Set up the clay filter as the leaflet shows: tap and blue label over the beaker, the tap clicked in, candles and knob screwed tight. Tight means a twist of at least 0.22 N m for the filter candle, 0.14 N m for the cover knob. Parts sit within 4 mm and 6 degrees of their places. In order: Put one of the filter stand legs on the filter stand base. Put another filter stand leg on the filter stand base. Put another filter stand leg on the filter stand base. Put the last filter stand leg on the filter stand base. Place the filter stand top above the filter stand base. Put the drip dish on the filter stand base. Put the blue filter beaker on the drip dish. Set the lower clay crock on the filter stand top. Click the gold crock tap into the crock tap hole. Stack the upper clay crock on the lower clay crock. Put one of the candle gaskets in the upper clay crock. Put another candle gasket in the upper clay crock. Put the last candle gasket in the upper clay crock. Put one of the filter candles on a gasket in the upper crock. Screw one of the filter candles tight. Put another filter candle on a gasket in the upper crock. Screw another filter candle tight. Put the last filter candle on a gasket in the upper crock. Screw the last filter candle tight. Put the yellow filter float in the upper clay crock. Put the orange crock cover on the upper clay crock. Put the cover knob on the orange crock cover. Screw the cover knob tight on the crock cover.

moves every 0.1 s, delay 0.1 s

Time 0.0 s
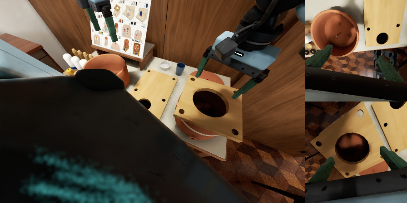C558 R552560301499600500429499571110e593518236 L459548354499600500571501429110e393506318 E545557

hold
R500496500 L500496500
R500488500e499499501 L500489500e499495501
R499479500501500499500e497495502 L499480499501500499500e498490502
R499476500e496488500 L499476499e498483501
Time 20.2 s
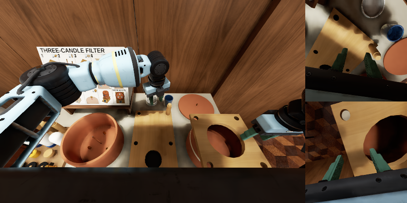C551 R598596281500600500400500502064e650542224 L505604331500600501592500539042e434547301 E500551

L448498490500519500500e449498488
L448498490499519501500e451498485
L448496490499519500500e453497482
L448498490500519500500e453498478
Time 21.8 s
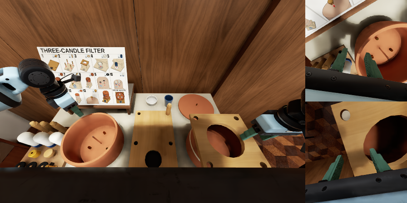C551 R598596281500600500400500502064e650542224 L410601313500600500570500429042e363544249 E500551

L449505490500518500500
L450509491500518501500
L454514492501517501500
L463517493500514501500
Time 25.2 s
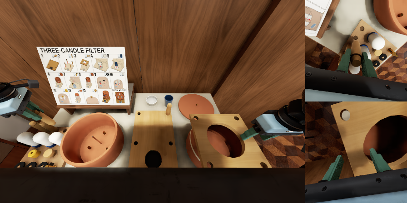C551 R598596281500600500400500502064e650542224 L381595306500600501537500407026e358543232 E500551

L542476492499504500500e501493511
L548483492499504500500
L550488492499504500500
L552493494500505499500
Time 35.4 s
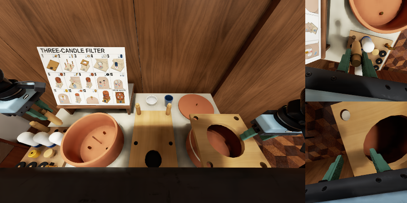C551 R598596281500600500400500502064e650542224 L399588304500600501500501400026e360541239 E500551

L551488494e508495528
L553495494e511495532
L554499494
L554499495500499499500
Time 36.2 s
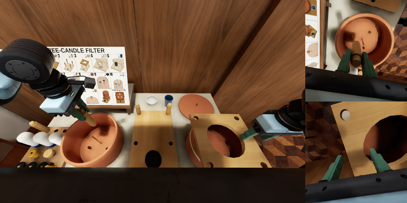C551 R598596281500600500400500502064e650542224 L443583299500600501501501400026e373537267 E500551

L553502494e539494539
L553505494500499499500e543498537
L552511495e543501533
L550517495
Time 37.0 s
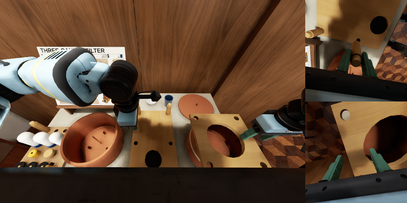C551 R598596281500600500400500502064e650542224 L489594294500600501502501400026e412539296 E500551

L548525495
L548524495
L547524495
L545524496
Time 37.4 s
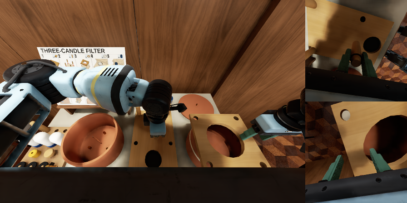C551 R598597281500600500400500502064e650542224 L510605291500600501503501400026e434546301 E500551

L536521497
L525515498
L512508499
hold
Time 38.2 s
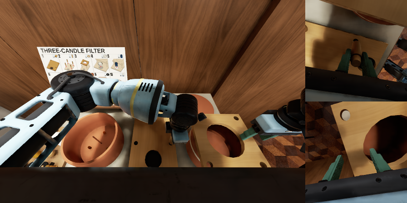C551 R598596282500600500400500502064e650542224 L527615289501600501502501400026e451552300 E500551

L500508502e501500500
L500511502
L500512502
L500513501
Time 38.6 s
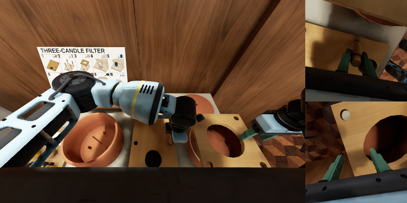C551 R598596281500600500400500502064e650542224 L527619290501600501502501400026e451554300 E500551

L500512500
L500510501500499500500
L500506501
L500503501
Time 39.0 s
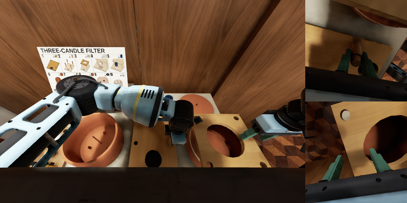C551 R598596281500600500400500502064e650542224 L527623290501600500503500400026e451556300 E500551

hold
hold
L500503501501500500516
hold
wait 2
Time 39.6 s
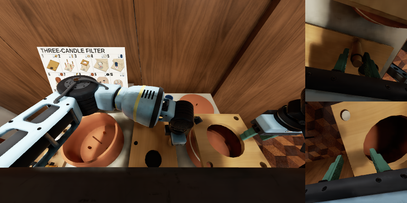C551 R598596281500600500400500502064e650542224 L527624291500600501503501400042e452557300 E500551

L500494499
L500485499
L496476500
L490471502
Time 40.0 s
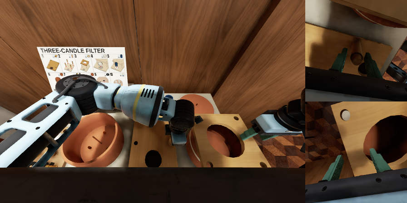C551 R598596281500600500400500502064e650542224 L528621290501600501503501400042e451555300 E500551

L479473502
L465481503e466486503
L455489504499501501500e455489501
L449494506e449493497
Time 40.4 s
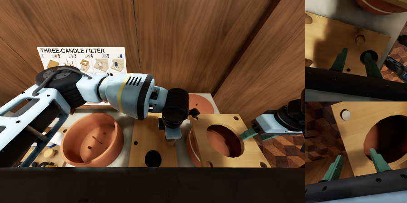C551 R598596281500600500400500502064e650542224 L516609291501600501503501400042e436547301 E500551

L447495506
L446496505
L447496505500501500500
L447496505
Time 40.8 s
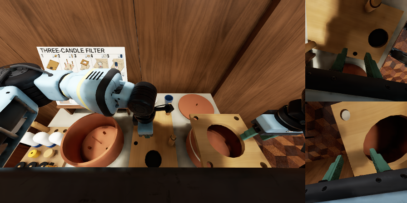C551 R598596281500600500400500502064e650542224 L495607294501600501502501400042e418546298 E500551

L447496505e449493476
L447497505e451492472
L447498505
L446499505
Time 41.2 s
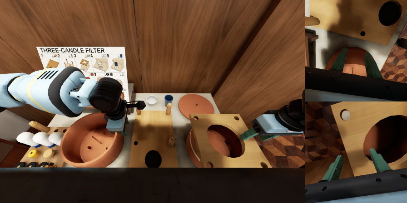C551 R598596281500600500400500502064e650542224 L471605296501600501502501400042e394543287 E500551

L446500505
L447500506500501501500
L447500506
L446500506e471495457
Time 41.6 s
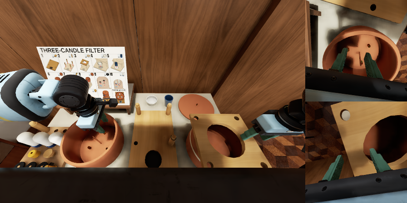C551 R598596281500600500400500502064e650542224 L444605298501600500500500400042e372544265 E500551

L446500505
L447500505
L447501506
L447500506
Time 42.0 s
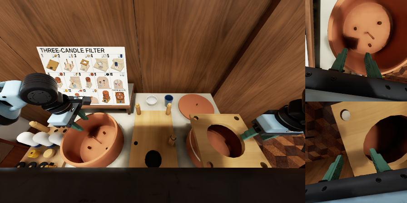C551 R598596281500600500400500502064e650542224 L423605300501600500501500400042e364543251 E500551

L446501506501501501500
L446503505
L447504505
L447505506
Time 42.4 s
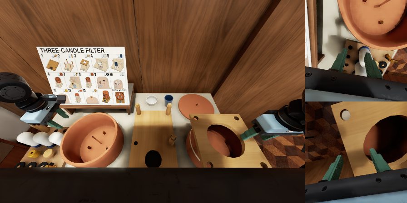C551 R598596281500600500400500502064e650542224 L399605303501600500500500400042e359543237 E500551

L446506506
L446506505
L447505505500501501500
L449506506
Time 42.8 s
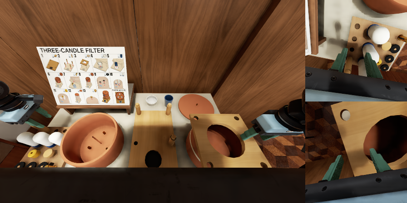C551 R598596281500600500400500502064e650542224 L376608305501600500500500400042e358544230 E500551

L456506505
L466506504
L479505502
hold
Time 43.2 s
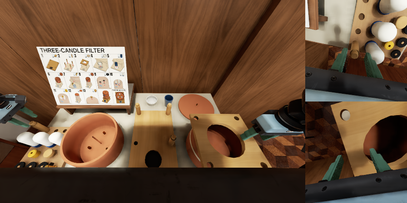C551 R598596281500600500400500502064e650542224 L356610307501600500499500400042e358544231 E500551

hold
hold
L500500501
hold
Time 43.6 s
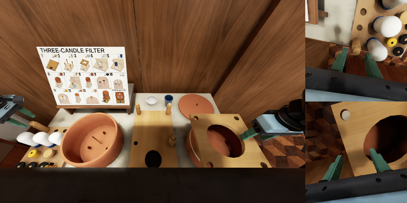C551 R598596281500600500400500502064e650542224 L354611307500600500499500400042e358544231 E500551

L500500500
L500504500
L500512499
L500518499
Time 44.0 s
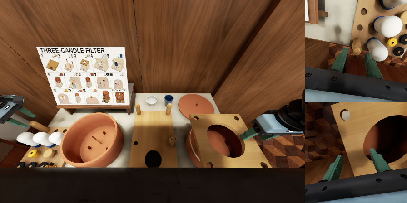C551 R598596281500600500400500502064e650542224 L354612307500600500499500400042e358544231 E500551

L499522500
L499521500
L500516500
L501509500e500498503
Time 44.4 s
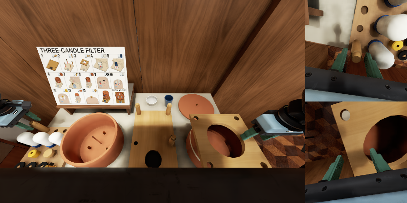C551 R598596281500600500400500502064e650542224 L354620307500600500499500400042e359546233 E500551

hold
L500500500
hold
L500500500500500500473
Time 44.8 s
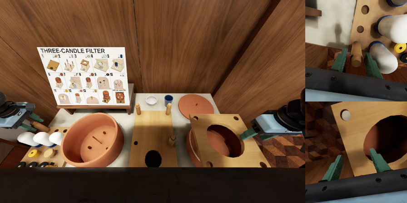C551 R598596281500600500400500502064e650542224 L354623307500600500499500400042e359546234 E500551

hold
hold
hold
hold
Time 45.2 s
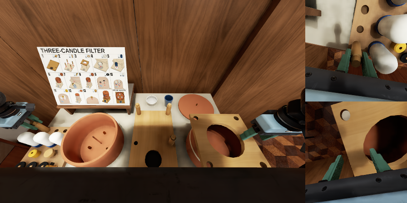C551 R598596281500600500400500502064e650542224 L354623307500600500499500400026e359546234 E500551

hold
L500496500
L500488500
L499477500
L500466500
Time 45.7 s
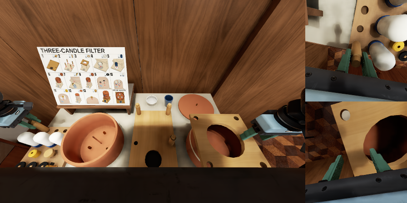C551 R598596281500600500400500502064e650542224 L354618307500600500499500400026e359545233 E500551

L500457500
L500451499
L506453499
L515459498
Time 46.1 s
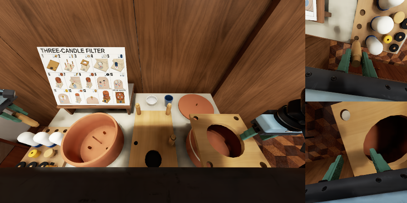C551 R598596281500600500400500502064e650542224 L354600307500600501499501400026e358543230 E500551

L528469497
L540480495
L548487494
L552489493500499499500
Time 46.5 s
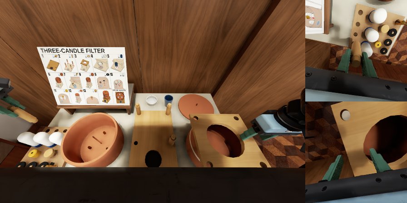C551 R598596281500600500400500502064e650542224 L368588305500600500499500400026e358542229 E500551

L553490493
L553490493
L554491494e502495517
L554493494e503493521
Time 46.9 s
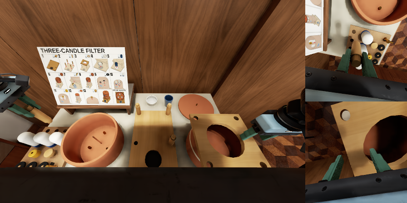C551 R598597282500600500400500502064e650542224 L395583302500600501500501400026e359541235 E500551

L554496493500499499500e506493524
L554499493
L554499493
L554500493
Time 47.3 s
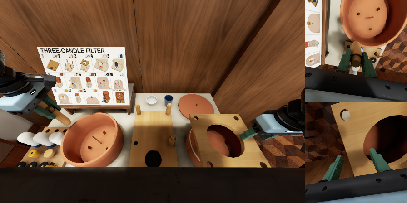C551 R598596281500600500400500502064e650542224 L415582299500600501501501400026e361538243 E500551

L554500493e518492539
L553500493499499499500e521490540
L553500493e525490541
L553500493e529492542
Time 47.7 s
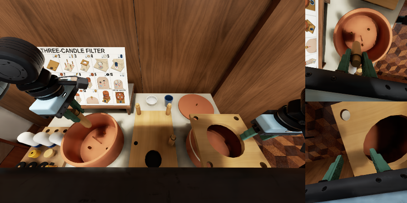C551 R598596281500600500400500502064e650542224 L439582296500600501502501400026e369535260 E500551

L554500493e534491542
L553501493500499499500
L550505494
L544513495
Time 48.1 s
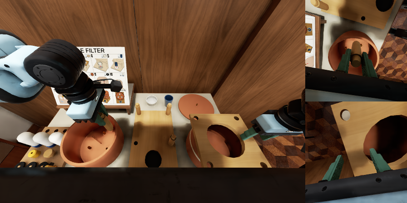C551 R598596281500600500400500502064e650542224 L463582293500600501503501400026e384531278 E500551

L535526495
L526538497e524516518
L518546498
L514549499
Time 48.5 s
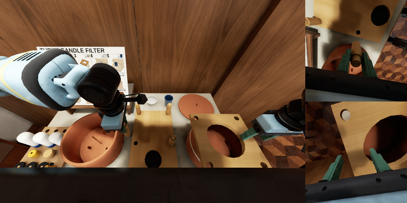C551 R598596281500600500400500502064e650542224 L477595291501600501503501400026e399535290 E500551

L510545499
L507536499
L504523499
hold
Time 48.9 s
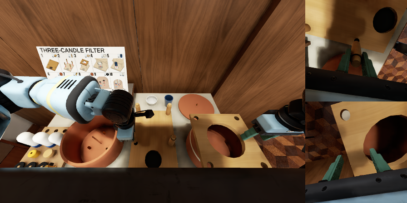C551 R598596281500600500400500502064e650542224 L481614291501600501503501400026e405547293 E500551

L500501500
hold
hold
L500504500
L500508500
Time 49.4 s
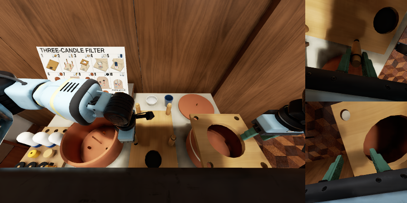C551 R598596281500600500400500502064e650542224 L482614291501600501503501400026e405548293 E500551

L500511499
L500513499500499501500e503504501
L500513500
L500511500500500500500
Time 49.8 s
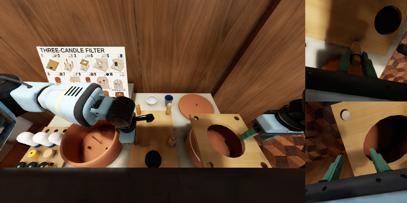C551 R598596281500600500400500502064e650542224 L482619290500600501503501400026e406550294 E500551

L500509500
L500507500
hold
hold
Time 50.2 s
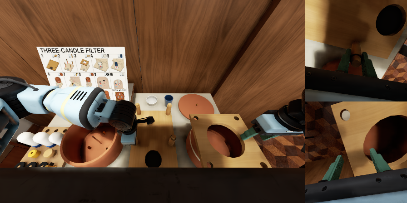C551 R598596281500600500400500502064e650542224 L482623291500600501503501400026e406552294 E500551

hold
R501506502 L500503500500500500516
R502513503
R502517502500499500500
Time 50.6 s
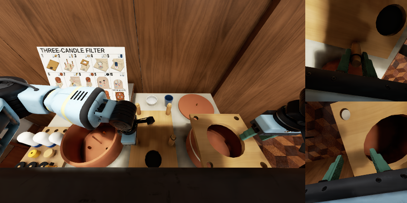C551 R599598282500600500400500502064e650542224 L482623290500600501503501400034e406552294 E500551

R501517502 L500499501
R500514501 L500491500
R500511500500500500470 L499482500
L497473501
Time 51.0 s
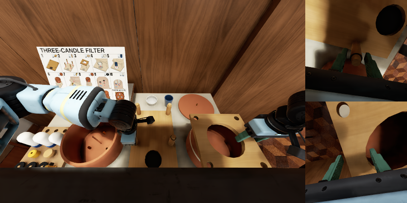C551 R599605282500600500400500501058e650544225 L482619290500600501503501400042e406550294 E500551

L493469503
L484472508
L473477513e472482485
L466482517e467485480
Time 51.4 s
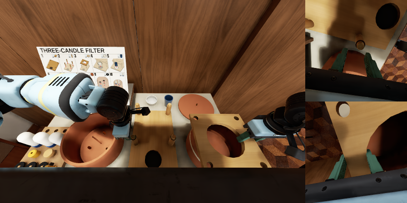C551 R599606282500600500400500501045e650544225 L476609293500600501503501400042e401545292 E500551

L462485519e467490477
R500500500 L460487519e467493475
R499499500 L460488519e471494475
R498495501 L460488519e476495476
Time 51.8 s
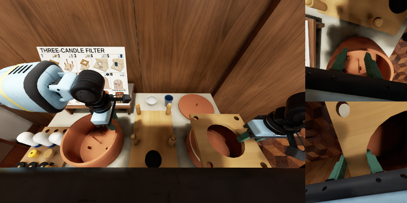C551 R599606282500600500400500501045e650544224 L457601302500600501503501400042e384539279 E500551

R494489502 L461489519e477496476
R483487507 L468491516
R472488512 L477493511
R464493516 L487497506
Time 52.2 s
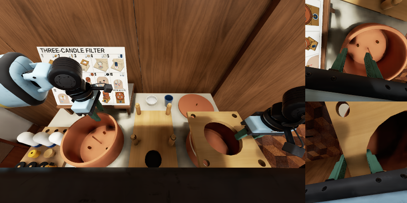C551 R594602285501600500400501501045e649544229 L444597309500600501503501400042e377538272 E500551

R457498518e485506550
R454500519e481504552
R454499520 L500500500
R454499519 L500500500
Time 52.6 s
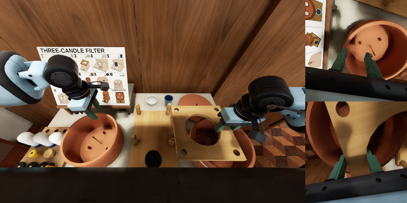C551 R576601293502600500400502501045e643547251 L442597309500600501503501400042e375538270 E500551

R454499519
R454500519
R454500519e465503538
R454499519e463501535
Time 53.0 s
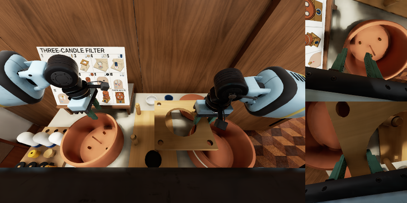C551 R555601301502600499400502501045e629550272 L442597309500600501503501400042e376538270 E500551

R454500519501500502500e462502531
R456504518e463504526
R460508516
R469511513
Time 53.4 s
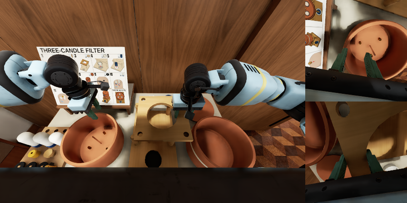C551 R536603309502600500400502502045e611551287 L442597310500600501503501400042e376538270 E500551

R479511509
R489507505
hold
hold
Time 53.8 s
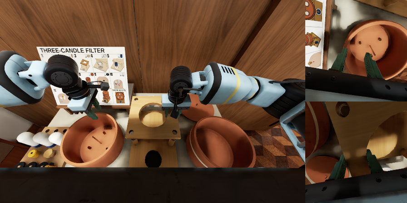C551 R528607313501600500400501502045e601554292 L442597309500600501503501400042e376538270 E500551

hold
R501503498500500502500 L500500500499500500500
R501508497500500503500
R501511497
